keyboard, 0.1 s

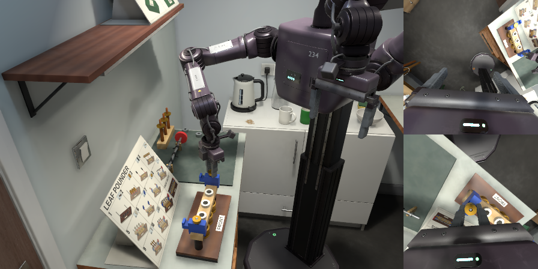R 9 762 971, 0 100 0, 51 0 -86, 27. L 290 355 618, 0 100 0, -63 0 78, 110. Base. Camera 930, -2 52 85, 100 4 0

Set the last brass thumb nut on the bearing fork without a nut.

R> f1 z15
